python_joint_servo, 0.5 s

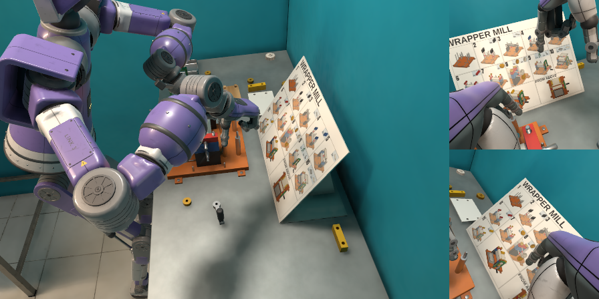R joints 82 64 -57 124 67 -68 27, 466 -181 232, 0 0 -100, 86 50 1, 61, tips 15 -6 125, 15 99 126, 6 43 74, -10 40 66. L joints 85 25 -88 133 25 -91 111, 371 -69 164, 0 -37 -93, -100 -2 1, 62, tips 15 5 124, 15 -99 125, 6 -44 70, -10 -41 62. Torso joints 467. Base. Camera 408 -871 878, 1 70 -71, 99 -9 -7
right.servo_j([1.439, 1.120, -0.997, 2.164, 1.168, -1.189, 0.466])
right.gripper.move(0.061)
right.move_thumb(0.015, -0.006, 0.125)
right.move_index(0.015, 0.099, 0.126)
right.move_middle(0.006, 0.043, 0.074)
right.move_ring(-0.010, 0.040, 0.066)
left.servo_j([1.490, 0.437, -1.533, 2.326, 0.437, -1.586, 1.934])
left.gripper.move(0.062)
left.move_thumb(0.015, 0.005, 0.124)
left.move_index(0.015, -0.099, 0.125)
left.move_middle(0.006, -0.044, 0.070)
left.move_ring(-0.010, -0.041, 0.062)
torso.move(0.467)
base.move(0.000, 0.000, 0.000)

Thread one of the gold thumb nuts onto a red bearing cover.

right.servo_j([1.436, 1.121, -0.999, 2.163, 1.167, -1.186, 0.465])
right.move_thumb(0.015, -0.005, 0.125)
left.servo_j([1.424, 0.892, -1.321, 2.409, 0.557, -1.183, 2.048])
left.gripper.move(0.061)
left.move_middle(0.006, -0.043, 0.074)
left.move_ring(-0.010, -0.040, 0.065)
